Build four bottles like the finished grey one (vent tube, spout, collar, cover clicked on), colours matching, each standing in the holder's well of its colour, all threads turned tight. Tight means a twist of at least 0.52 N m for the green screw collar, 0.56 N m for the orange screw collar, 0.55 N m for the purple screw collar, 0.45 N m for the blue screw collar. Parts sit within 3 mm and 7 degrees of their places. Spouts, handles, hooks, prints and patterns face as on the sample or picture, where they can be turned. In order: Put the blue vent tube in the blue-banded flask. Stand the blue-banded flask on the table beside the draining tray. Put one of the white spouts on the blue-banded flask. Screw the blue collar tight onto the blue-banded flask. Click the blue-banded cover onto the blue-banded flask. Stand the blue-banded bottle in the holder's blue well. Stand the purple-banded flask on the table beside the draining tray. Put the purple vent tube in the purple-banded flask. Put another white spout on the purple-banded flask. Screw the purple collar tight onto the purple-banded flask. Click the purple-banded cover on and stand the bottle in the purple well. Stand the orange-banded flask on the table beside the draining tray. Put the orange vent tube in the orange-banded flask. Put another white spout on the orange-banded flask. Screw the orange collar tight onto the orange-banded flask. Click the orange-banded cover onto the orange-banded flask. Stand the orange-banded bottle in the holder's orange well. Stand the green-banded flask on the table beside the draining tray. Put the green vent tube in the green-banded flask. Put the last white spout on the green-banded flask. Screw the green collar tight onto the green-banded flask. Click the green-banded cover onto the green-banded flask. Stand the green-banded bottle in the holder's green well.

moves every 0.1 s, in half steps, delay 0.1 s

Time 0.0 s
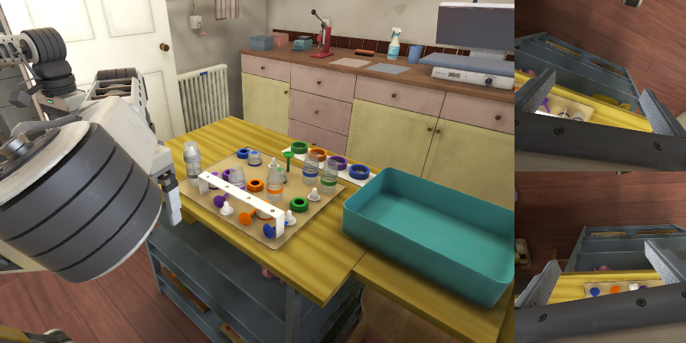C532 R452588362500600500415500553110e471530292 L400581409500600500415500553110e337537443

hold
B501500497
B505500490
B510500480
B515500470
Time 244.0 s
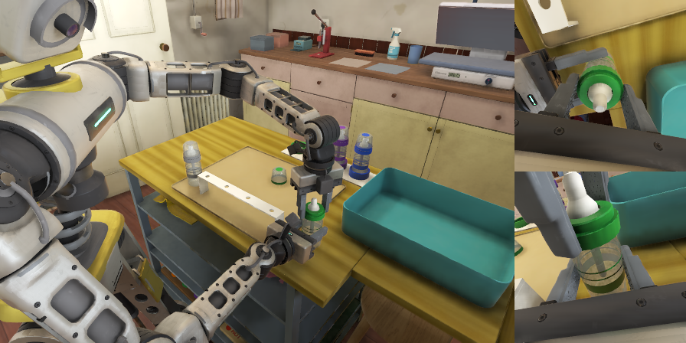C532 R536637406567519572573500432051e459613308 L534625403500600500594500535055e486556455

L500500500500520500500
L502500499500552500500
L500500500500578500500
L500500500500596500500
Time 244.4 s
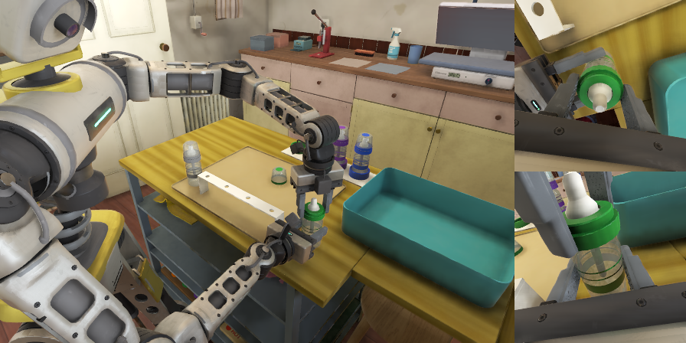C532 R536637406567519572573500432051e459613308 L534625403500600500597500525055e486556455

L499500498500602500500
L499500498500604500500
L499500498498606501500
L499500498498606501500e502492499
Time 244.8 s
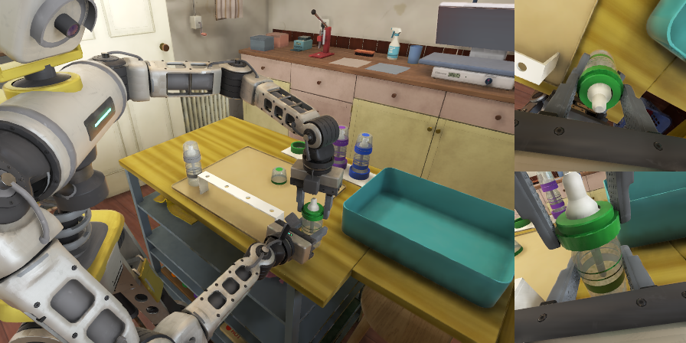C532 R536637406567518572573500432051e458613308 L534625403501600500584500446055e486556455

L499500498499604503500
L499500498501604502500
L498500501498604501500
L498500501498606501500
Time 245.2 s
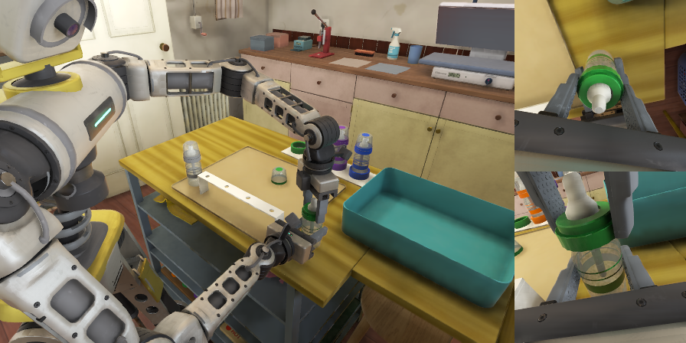C532 R536637406567519572573500432051e458613308 L534625403501600501532500405055e486555455

L498500501499606503500
L498502501501604502500
L498502501501604502500
L498500501501604502500
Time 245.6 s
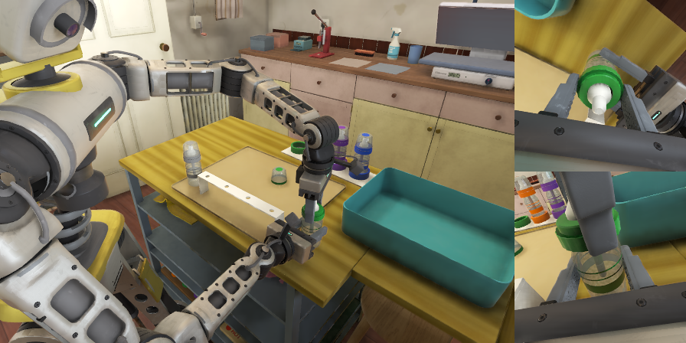C532 R536637406567519572573500432051e459613308 L534625402501600500457500410055e486555455

L498502501501604502500
L498500501501606502500
L499500503501606502500
L499502503501604502500
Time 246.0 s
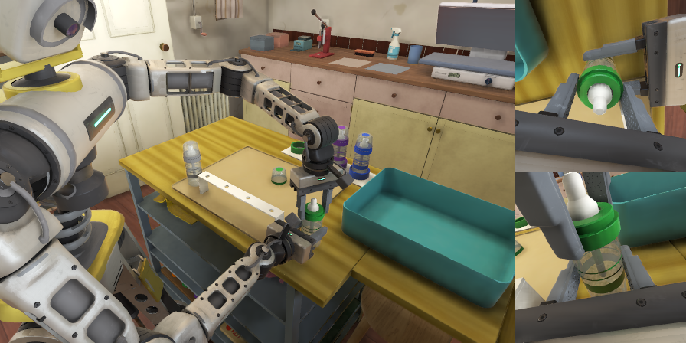C532 R536637406567519572573500432051e458613308 L534625402501600500406501465055e486555455

L501502502501604502500
L501500502501604502500e502492496
L501500502501604502500
L501502502501606502500
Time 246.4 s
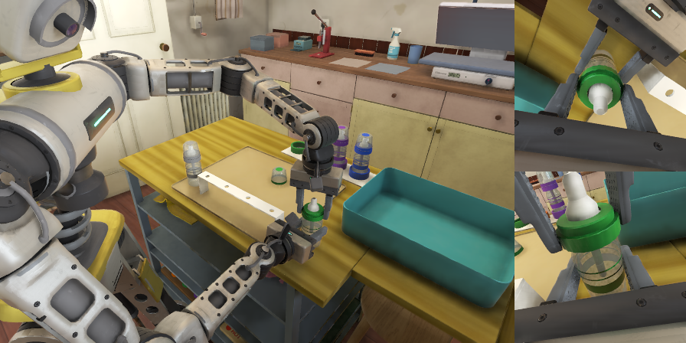C532 R536637406567519572573500432051e459613308 L533625402501600500413501549055e486554455

L501502502501606502500
L501502502500604500500
L501502502500604500500
L500502500502604499500
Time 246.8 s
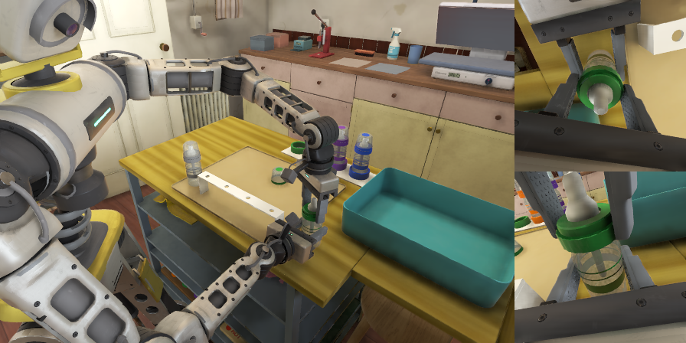C532 R536637406567519572573500432051e459613308 L533625403500600499471501596055e486554455

L502502499502604499500
L502502499500602500500
L502502499500588500500
L500500500500570500500
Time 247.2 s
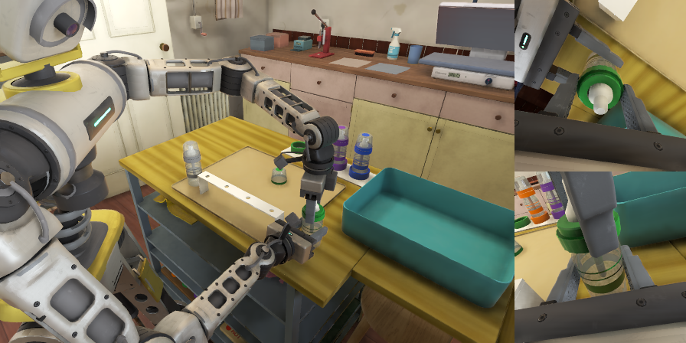C532 R536637406567519572573500431051e458613308 L533625403500600500544500590055e486554455

L500500500502540499500
hold
L502500499500502500500
hold
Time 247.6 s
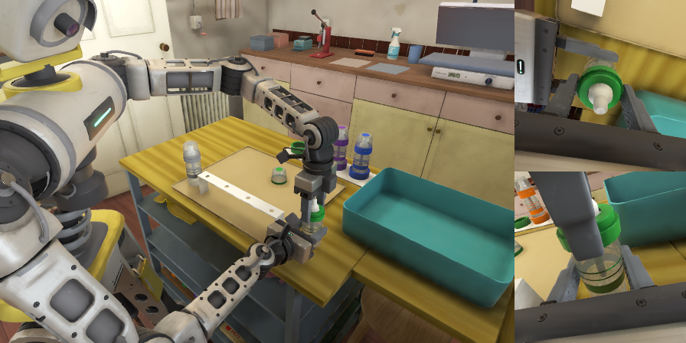C532 R536637406567518572573500432051e458613308 L533625403500600500564500576055e486554455

hold
L500500500500498500510
L500500500500490500509
L500500500502468499500
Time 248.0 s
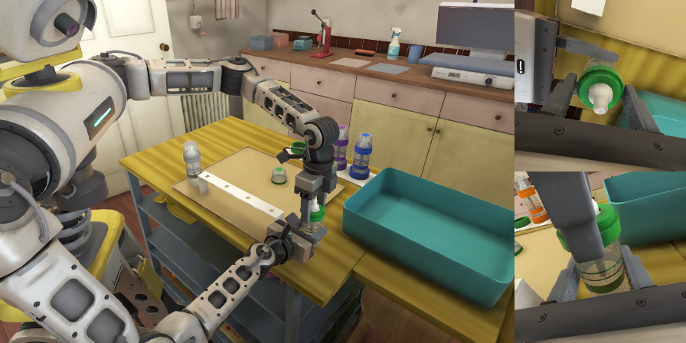C532 R536637406567519572573500432051e458613308 L533625403500600500564500577065e486554455

L500502500502446499500
L500502500500422500500e500494500
L500500500500402500500
L500498500500394500500
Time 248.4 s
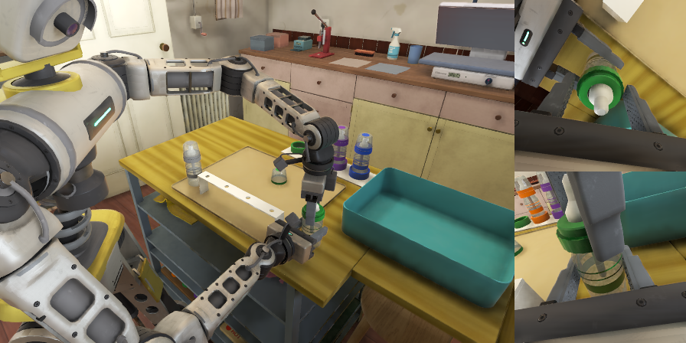C532 R536637406567519572573500432051e458613308 L533626403500600500523500597064e486554455

L500500500500392500500
L501502502500392500500
L500502500500392500500
L500500500500392500500
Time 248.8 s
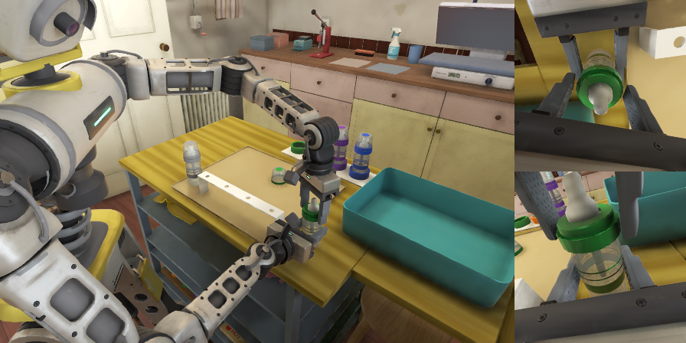C532 R536637406567519572573500432051e458613308 L533626403500600500446500584064e486554455

L500500500500392500500
L501500502500392500500
L500500500500396500496
L500500500500410500500
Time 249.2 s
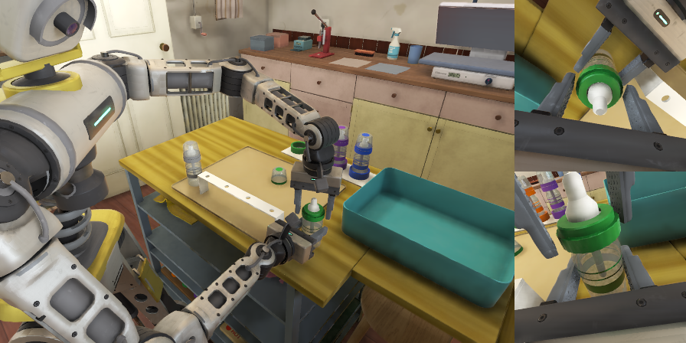C532 R536637406567519572573500432051e458613308 L533626403500600500402500521062e486555455

L500500500500430500485
L500500500500458500500
L500500500500486500500
L500500500500520500500
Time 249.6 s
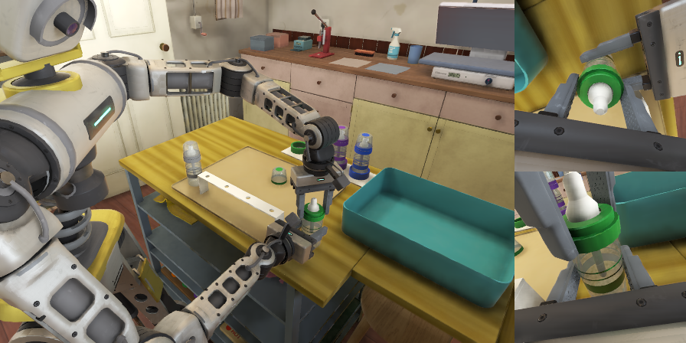C532 R536637406567519572573500432051e458613308 L533626403500600500402500478055e486555455

L500500500500552500500
L500500500500580500500e502492499
L500500500500596500500
L500500500500604500500
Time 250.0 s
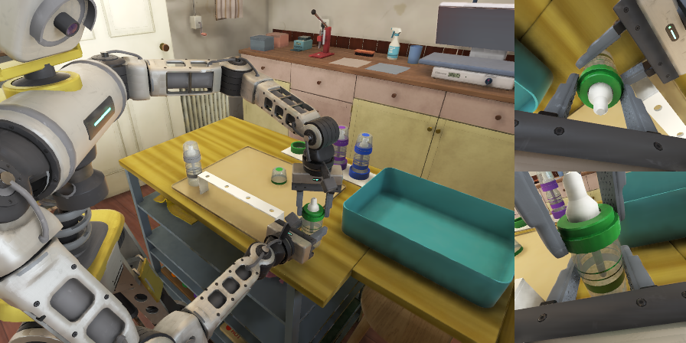C532 R536637406567519572573500432051e458613308 L533626403500600500401500512055e486555455

L500500500500604500500
L500500500500590500500
L500500500500572500500
L500500500500562500500
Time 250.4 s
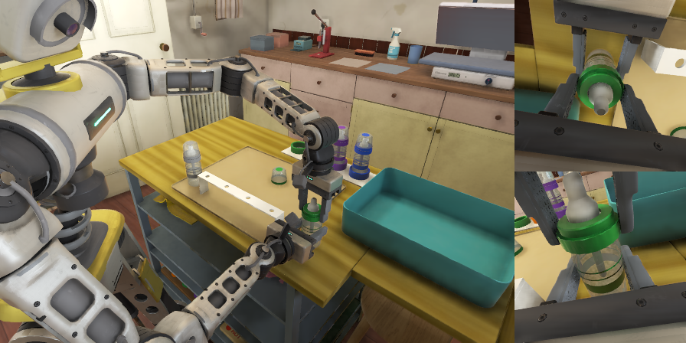C532 R536637406567519572573500432051e458613308 L533626403500600500433500574055e486554455

L500500500498556501500
L500500500498548501500
L500500500500542500500
R502502499500498500500 L500500500500538500500
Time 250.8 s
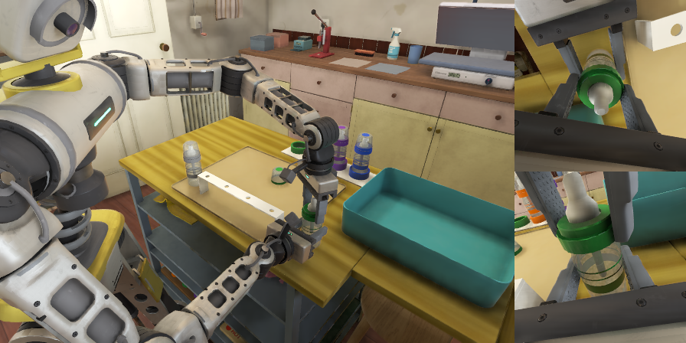C532 R536637406568519571573500431051e458613308 L534626403500600500468500595055e486554455

L500500500500536500500
L501500502500530500500
L501502502500528500500
L501502502500520500500
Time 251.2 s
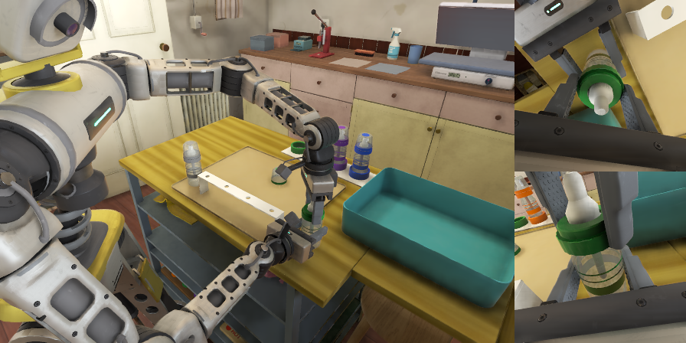C532 R537637406569519570572500430050e458613309 L533626402500600500492500600055e486554455

hold
hold
L499500503500506500513
hold
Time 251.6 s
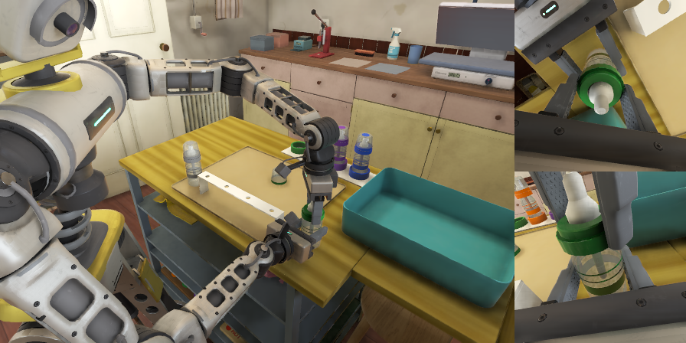C532 R536637406569519570571500430050e458614309 L534626402500600500496500600055e486554455

hold
hold
L500498500
L500482500
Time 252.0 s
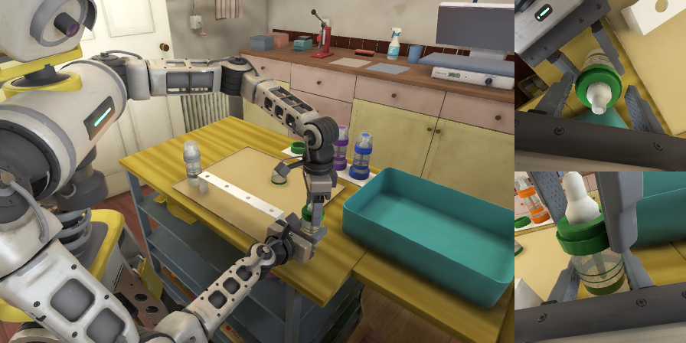C532 R536637406567518572573500432050e458613308 L534626403500600500499500600068e486554455

L500462500
L500436500501498502500
L499420503501496502500
L494430522500488504500
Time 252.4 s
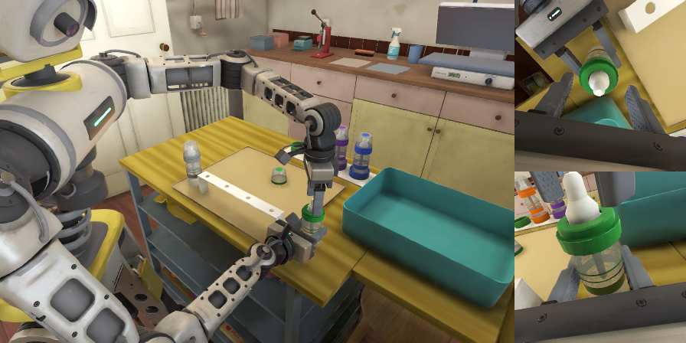C532 R536637406567518572573500432050e458613308 L534615403500600500498500600068e486551456

L489456545499478510500
L484488565498470513500e477492543
L483512574498468513500e475500544
L481524575498466513500
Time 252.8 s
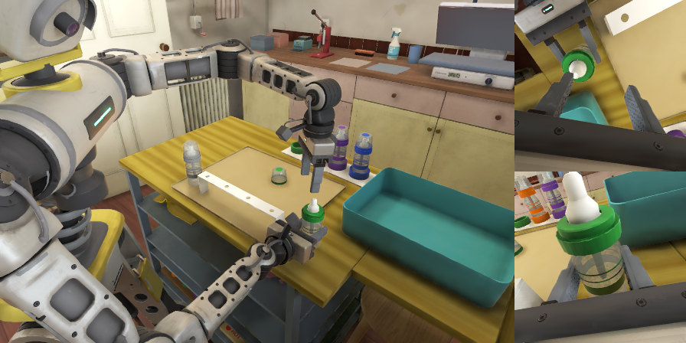C532 R536637406567518572573500432050e458613308 L531608413493600499481500598068e483546462

L481526571496466514500
L482524566495466515500
L485524562494466513500
L487524561495466512500
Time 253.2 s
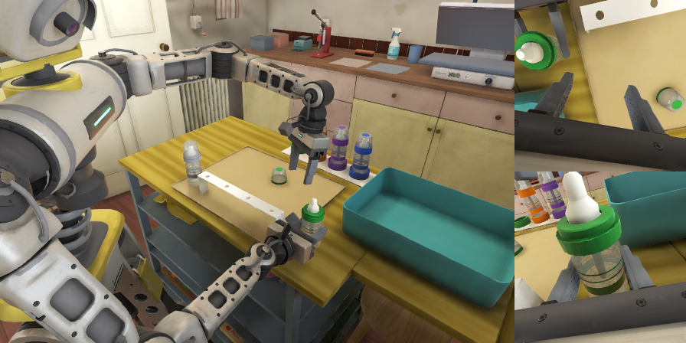C532 R536637406567518572573500432050e458613308 L527613428484598492457500590068e477548471

L487524561493464511500
L486522559493464511500
L486522559493466511500
L487522558492466509500
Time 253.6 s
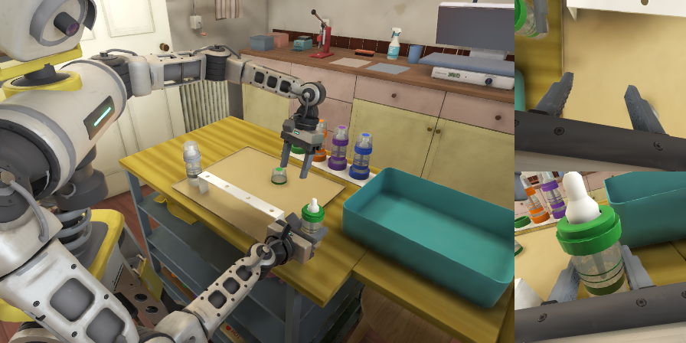C532 R536637406567518572573500432050e458613308 L524618440480597484437500578068e471551478

L487524561489466509500
L488522563489466509500
L487524565489466509503
L486526568490466506500
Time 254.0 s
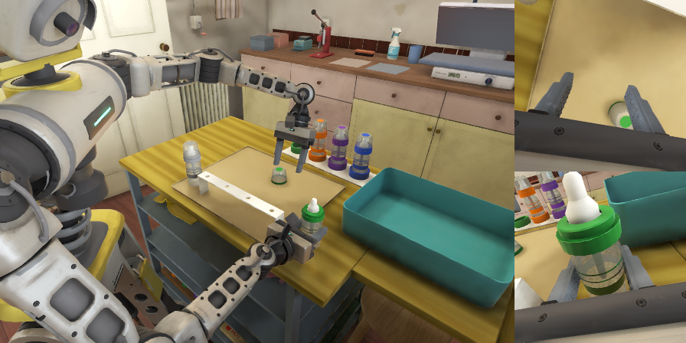C532 R536637406567519572573500432050e458613308 L521623453479593471420500560068e464555484

L485526571490466506500
L487526570490470506500
L489524564491476505500
L492518551494482501500
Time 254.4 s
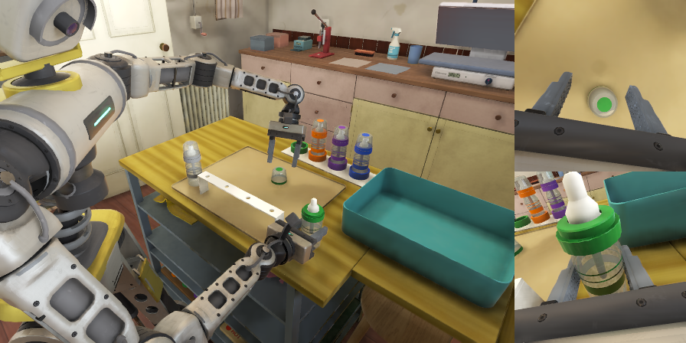C532 R536637406567519572573500432050e458613308 L518629469484589458407500536071e459558487

L496512533496488500500
L497508515
hold
L500500500
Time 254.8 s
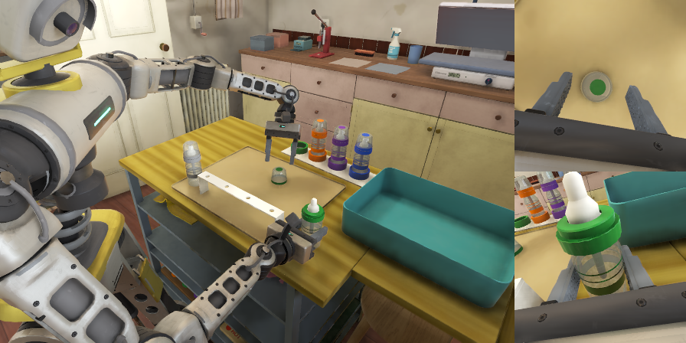C532 R536637406567519572573500432050e458613308 L517631475486588454404500529071e457560488

hold
L501504502
L501520502
L500540500
L500556500
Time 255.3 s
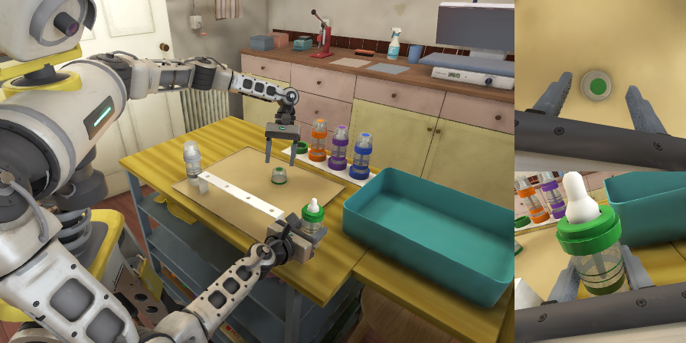C532 R536637406567518572573500432050e458613308 L517633476486588454404500529071e458561487

L502562499
L502552499
L500534500
L499516503
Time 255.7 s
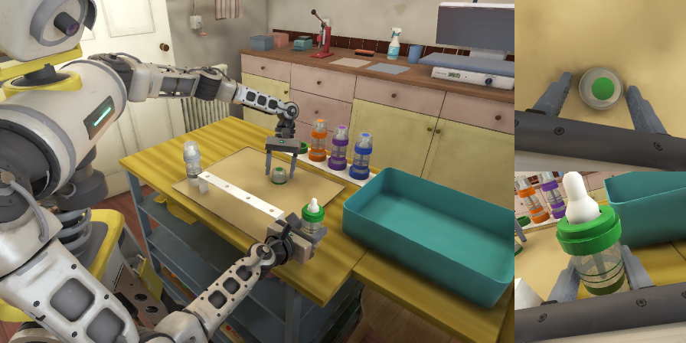C532 R536637406567519572573500432050e458613308 L517645475486588454404500529071e461567483

L500506500
hold
L500500500501500502480
hold
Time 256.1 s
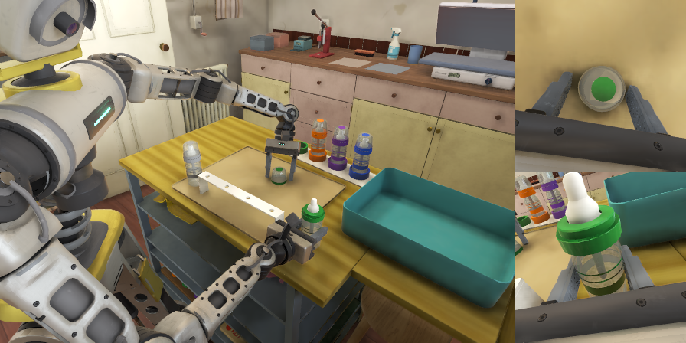C532 R536637406567518572573500432050e458613308 L517647475486588454404500529071e462568483

hold
hold
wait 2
L500486500
L501470497500498500500e493474516
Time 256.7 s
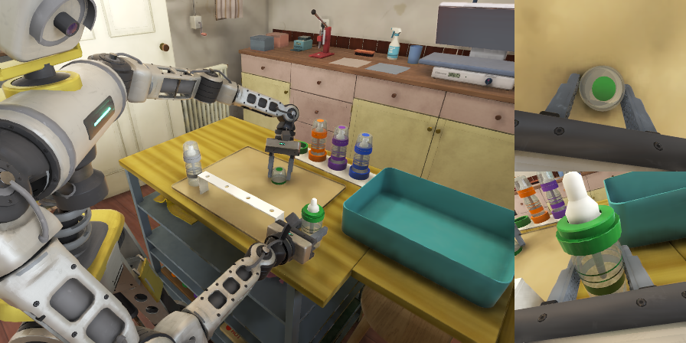C532 R536637406567519572573500432050e458613308 L517646475486588454404499529053e462568482

L506456483500494500500
L510448462500488500500
L514444436500478500500
L518444416500470500500
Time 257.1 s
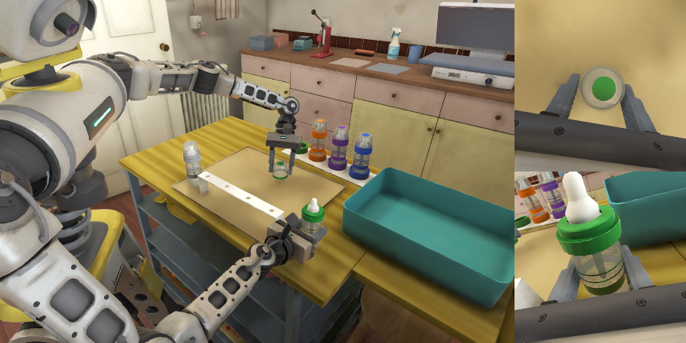C532 R536637406567518572573500432050e458613308 L518638471488588454403500525053e459562486

L520448406500466500500
L521450405500462500500
L520452410500460500500
L521456412498460501500
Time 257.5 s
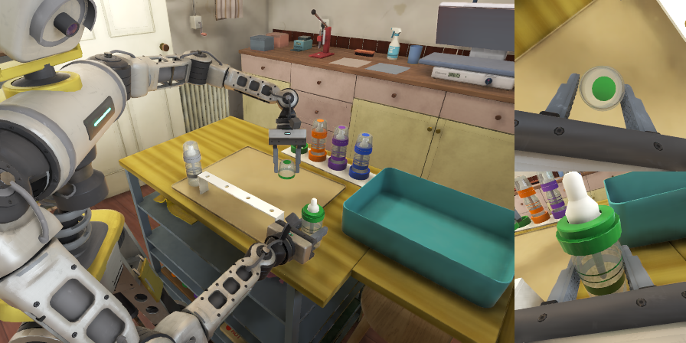C532 R536637406567518572573500432050e458613308 L521628455498588453400500504053e454556490

L520458415498462501500
L520458415500462500500
L520458415500460500500e522474490
L521458412498460501500
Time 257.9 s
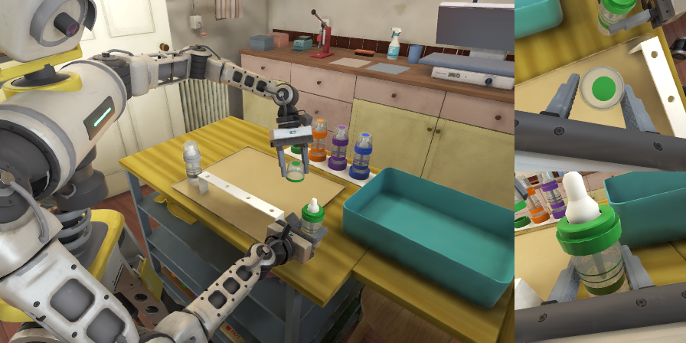C532 R536637406567518572573500432050e458613308 L526617434513588455404500472053e456553490

L521458407500462500500
L521462405500464500500
L519474408500468500500
L517490421498474501500
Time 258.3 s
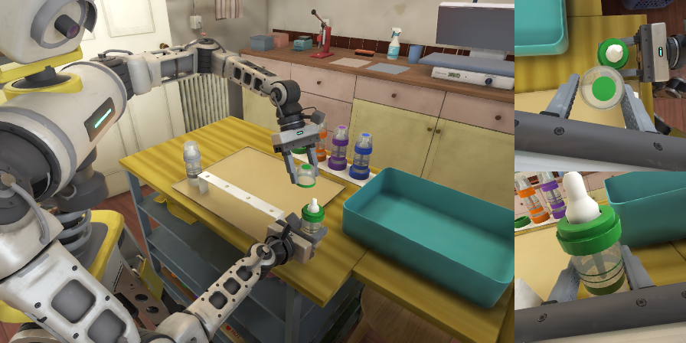C532 R536637406567518572573500432050e459613308 L531608414525588460415501447053e464547484

L513506446498482501500
L507518473500490500500
L501516490
L501506497499498498500
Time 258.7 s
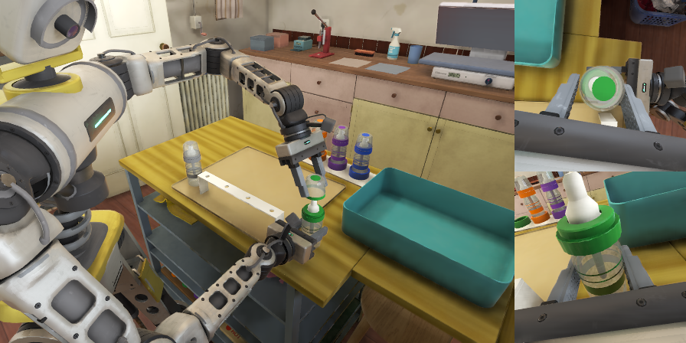C532 R536637406567518572573500432050e459613308 L533608402530588464423500436053e472547477

hold
hold
L501516502
L501532502499500503490
